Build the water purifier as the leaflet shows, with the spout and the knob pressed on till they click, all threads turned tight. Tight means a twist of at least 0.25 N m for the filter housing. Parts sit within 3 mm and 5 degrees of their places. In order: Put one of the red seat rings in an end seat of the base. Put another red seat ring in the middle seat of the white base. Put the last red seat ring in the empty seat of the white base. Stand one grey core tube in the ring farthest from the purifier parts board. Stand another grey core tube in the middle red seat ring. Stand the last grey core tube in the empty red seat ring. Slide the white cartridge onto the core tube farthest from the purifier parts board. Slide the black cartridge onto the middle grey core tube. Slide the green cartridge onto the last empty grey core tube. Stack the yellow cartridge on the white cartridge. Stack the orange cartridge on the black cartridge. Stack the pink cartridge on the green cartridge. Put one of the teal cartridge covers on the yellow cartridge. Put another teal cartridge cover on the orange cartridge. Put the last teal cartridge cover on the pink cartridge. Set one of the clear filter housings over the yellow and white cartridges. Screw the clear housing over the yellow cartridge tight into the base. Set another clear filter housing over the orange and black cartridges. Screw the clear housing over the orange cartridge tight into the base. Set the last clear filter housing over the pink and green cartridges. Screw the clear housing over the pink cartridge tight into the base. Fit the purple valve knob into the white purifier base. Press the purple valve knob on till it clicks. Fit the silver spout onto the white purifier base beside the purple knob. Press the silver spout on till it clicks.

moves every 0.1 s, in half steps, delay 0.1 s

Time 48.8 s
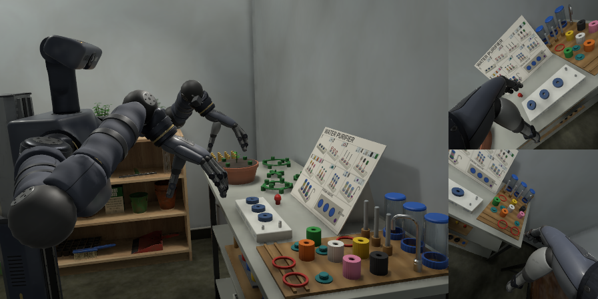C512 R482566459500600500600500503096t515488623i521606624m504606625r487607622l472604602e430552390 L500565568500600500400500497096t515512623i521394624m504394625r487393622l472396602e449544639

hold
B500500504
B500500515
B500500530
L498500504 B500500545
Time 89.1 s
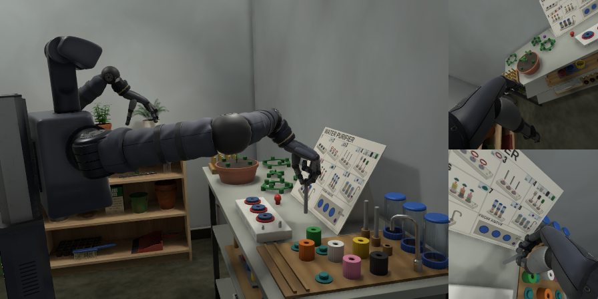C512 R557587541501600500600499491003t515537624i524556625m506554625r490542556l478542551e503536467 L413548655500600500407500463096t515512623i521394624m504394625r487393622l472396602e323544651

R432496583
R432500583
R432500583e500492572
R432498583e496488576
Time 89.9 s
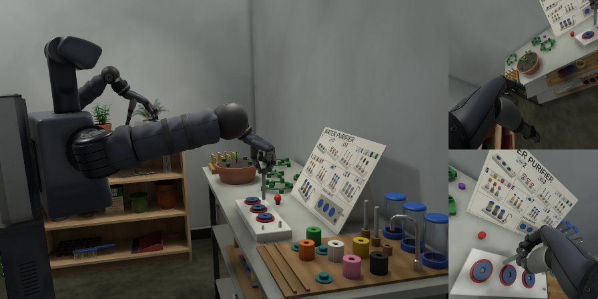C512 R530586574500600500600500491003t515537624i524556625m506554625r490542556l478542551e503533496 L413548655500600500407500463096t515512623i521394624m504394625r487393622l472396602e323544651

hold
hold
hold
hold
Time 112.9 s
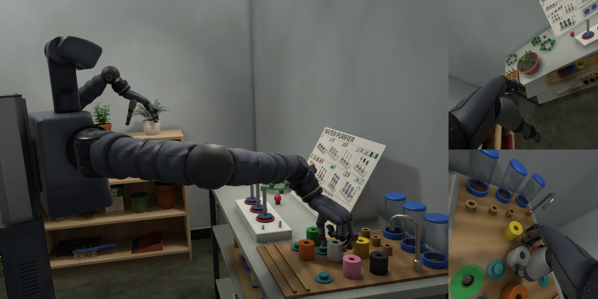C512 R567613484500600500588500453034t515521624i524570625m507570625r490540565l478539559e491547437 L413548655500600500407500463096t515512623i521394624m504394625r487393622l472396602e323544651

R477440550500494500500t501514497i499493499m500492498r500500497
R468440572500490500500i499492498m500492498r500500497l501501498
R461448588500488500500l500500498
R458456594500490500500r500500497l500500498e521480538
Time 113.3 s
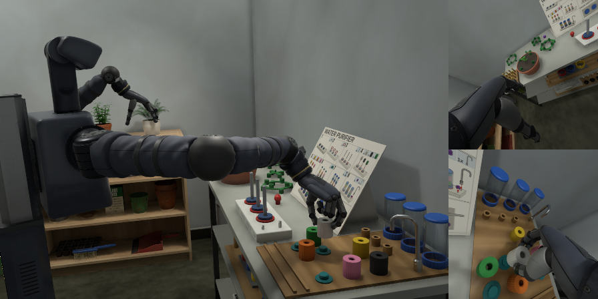C512 R562601496500600500591500458033t516522624i523569625m506570625r490540561l479540556e492543439 L413548655500600500407500463096t515512623i521394624m504394625r487393622l472396602e323544651

R455464597500490500500e524478548
R456466598500490500500r500501497l500501498e525478555
R455470599499490501500e525482561
R455470599499490501500e523482565
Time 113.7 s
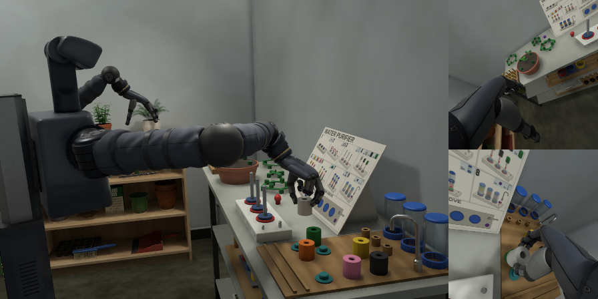C512 R552593517501600500594499465033t516522624i523569625m506569625r490541558l479541553e497539449 L413548655500600500407500463096t515512623i521394624m504394625r487393622l472396602e323544651

R455468599500488500500t500514497r499501498l500501498e520480568
R455468599501488501500e517478570
R453470598501488501500
R455470599500490500500r500502499
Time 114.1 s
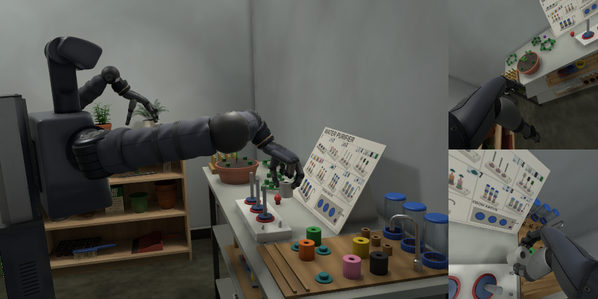C512 R543587538500600500596500473033t515522624i523569625m506569625r490542556l478542551e502535463 L413548655500600500407500463096t515512623i521394624m504394625r487393622l472396602e323544651

R455470599500490500500
R455470599501488501500e502478584
R455470599501490501500e497476583
R455472599501492499500e492480590
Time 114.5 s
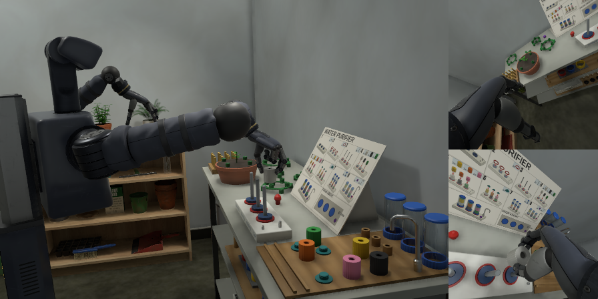C512 R533580559500600500598500481033t515522624i523569625m506569625r490543556l478542551e503531481 L413548655500600500407500463096t515512623i521394624m504394625r487393622l472396602e323544651

R455478599501490499500e488486591
R455484597500488500500
R463500579500490500500
R474516555500492500500
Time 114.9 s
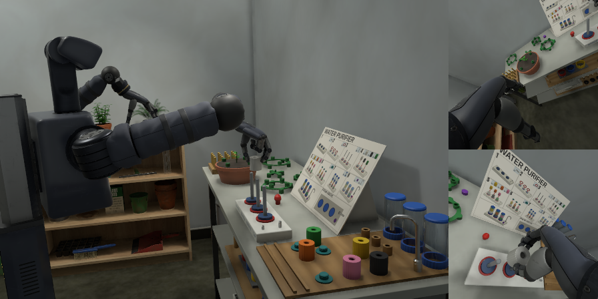C512 R523576580500600500599500488033t515522624i523569625m506569625r490543556l478542551e501528500 L413548655500600500407500463096t515512623i521394624m504394625r487393622l472396602e323544651

R487516528
R497506508
hold
hold
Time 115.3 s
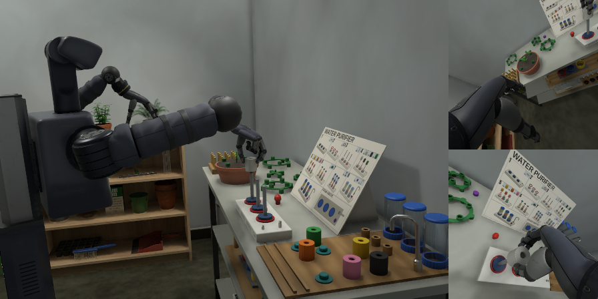C512 R521579585500600500600500490033t515522624i523569625m506569625r490543556l478542551e499529507 L413548655500600500407500463096t515512623i521394624m504394625r487393622l472396602e323544651

R499504499501500499500
R499508499
R499508499
R500508500
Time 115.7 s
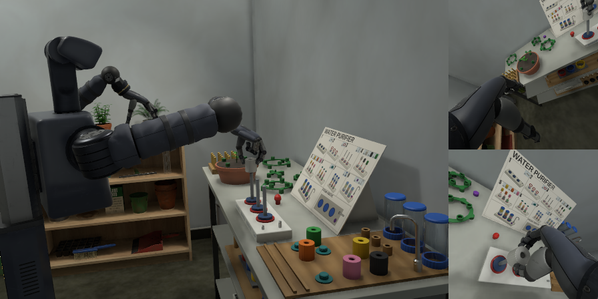C512 R521580585500600500600500490033t515522624i523569625m506569625r490543556l478542551e500530506 L413548655500600500407500463096t515512623i521394624m504394625r487393622l472396602e323544651

R500510500
R500514500
R500536500
R501560499e504526502
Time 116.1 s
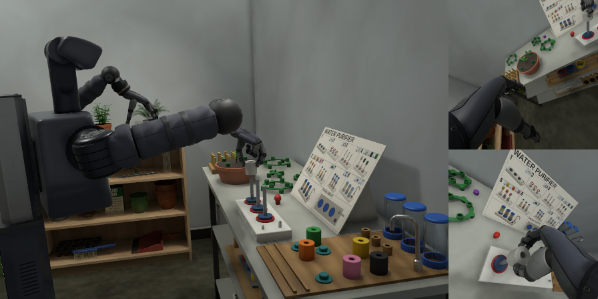C512 R521582585500600500600500490033t515522624i523569625m506569625r490543556l478542551e500531506 L413548655500600500407500463096t515512623i521394624m504394625r487393622l472396602e323544651

R501578499e504532504
R500582500e504538504
R497576500e503536506
R499560499
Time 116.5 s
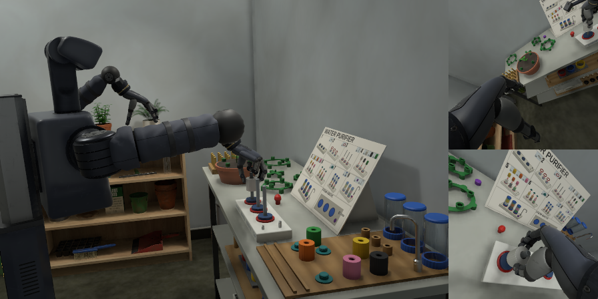C512 R521599585500600500600500490033t515522624i523569625m506569625r490543556l478542551e501538507 L413548655500600500407500463096t515512623i521394624m504394625r487393622l472396602e323544651

R500532500
hold
R500500500
hold
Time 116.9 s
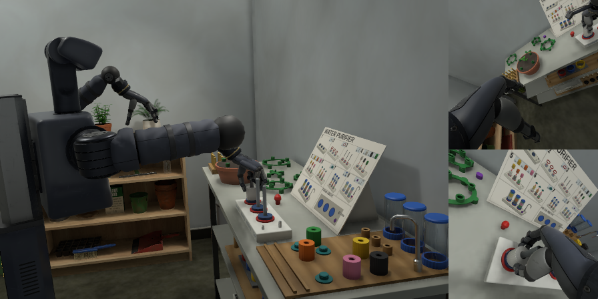C512 R521605585500600500600500490033t515522624i523569625m506569625r490543556l478542551e501542508 L413548655500600500407500463096t515512623i521394624m504394625r487393622l472396602e323544651

Rt500511498i500495499m500495499
Rt500504500i500498500m500498500
R500498500500498500500t500499500i500501500m500501500
Rt500498500i500502500m500502500
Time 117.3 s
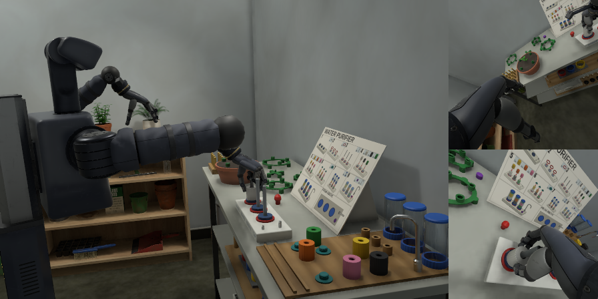C512 R521605585500600500600500490034t515521624i524569625m506570626r490543556l478542551e501542508 L413548655500600500407500463096t515512623i521394624m504394625r487393622l472396602e323544651

R500498500500500500500t500497500i500503500m500503500
R500496500500502500500t500496500i500504500m500504500
R501490499t500489500i500513500m500513500r500498504l500498504
R502470496i500513500m500513500r500499503l500499503
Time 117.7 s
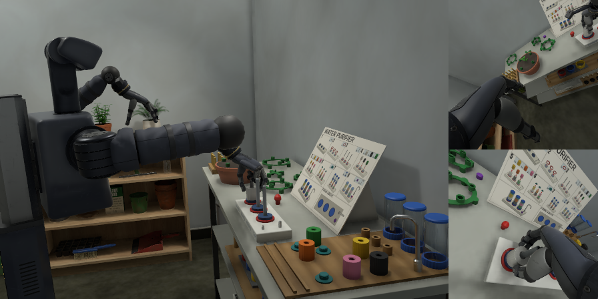C512 R521605585500600500600500490042t515517624i524574625m506574626r490543556l478542551e501542508 L413548655500600500407500463096t515512623i521394624m504394625r487393622l472396602e323544651

R503448492r500498507l501498506
R508440485r500499504
R516440473r500500504l500500503
R525446453500506500500r500500502l500500502
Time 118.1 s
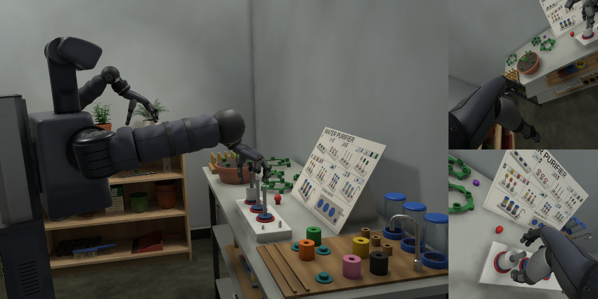C512 R522594583501600500600499490062t515508624i524585625m506586626r490541562l479539557e501538505 L413548655500600500407500463096t515512623i521394624m504394625r487393622l472396602e323544651

R536450435500510500500r500500502l500500502e507470442
R544466417500512500500e508476431
R552480408500512500500r500500502
R554490404499512501500r500499501
